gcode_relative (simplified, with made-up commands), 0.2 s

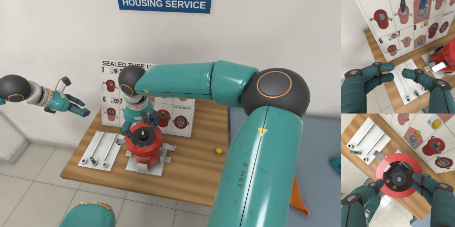R 460 -38 189, 13 9 -99, 67 -74 2, 59, tips 0 -39 145, 12 38 147, -12 38 146. L 530 194 193, 49 -31 -82, -54 -84 -1, 14, tips 0 16 130, 12 -15 131, -12 -15 131. Base. Camera 77 -198 702, 67 10 -74, 12 -99 -3

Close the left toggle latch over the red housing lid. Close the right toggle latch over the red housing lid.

T1 G91 G1 X2.7 Y-12.4 Z6.2 A3.5 B-3.5 C5.4 S60.1
T2 G91 G1 X-0.8 Y-6.1 Z-2.0 A-0.4 B-1.7 C-6.0 S46.3
T2 M100 (thumb) 0.0 14.6 3.5
T2 M100 (index) 0.0 -15.9 4.0
T2 M100 (middle) 0.0 -16.0 4.1
